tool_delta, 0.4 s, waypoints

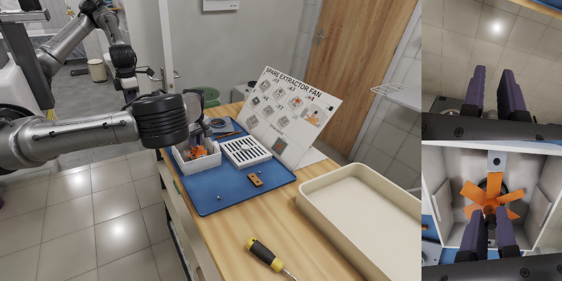R -56 508 717, 0 100 0, -76 0 -65, 14. L -311 398 837, 0 100 0, 53 0 -85, 18. Base. Camera 598, 0 57 82, 100 -1 0

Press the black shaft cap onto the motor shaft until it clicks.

R501501505500500500486 L500500500 B500500500
